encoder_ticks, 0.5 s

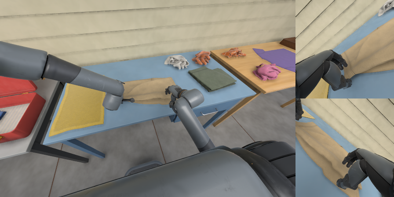R joints -15 19 -10 136 2 -67 19, 483 -260 890, 25 0 -97, 97 0 25, 50, tips 17 13 124, 27 80 125, 6 80 125, -16 80 121. L joints 111 37 -124 106 -140 53 -56, 568 54 871, 24 0 -97, -97 -1 -24, 40, tips 17 -19 123, 26 -75 125, 6 -75 125, -15 -75 121. Torso joints 643. Base. Head -14 52. Camera 123 -19 1391, 60 -15 -78, -25 -97 0
1875,2269,1931,3590,2072,1285,2259,50,17,13,124,27,80,125,6,80,125,-16,80,121,3310,2465,639,3255,455,2648,1413,40,17,-19,123,26,-75,125,6,-75,125,-15,-75,121,643,0,0,2048,1885,2635

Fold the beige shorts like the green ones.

1875,2269,1932,3590,2072,1286,2258,50,17,13,123,27,81,125,6,79,125,-15,80,121,3287,2450,623,3159,562,2549,1304,40,17,-19,123,26,-75,124,6,-75,124,-15,-75,121,643,0,0,2048,1885,2635
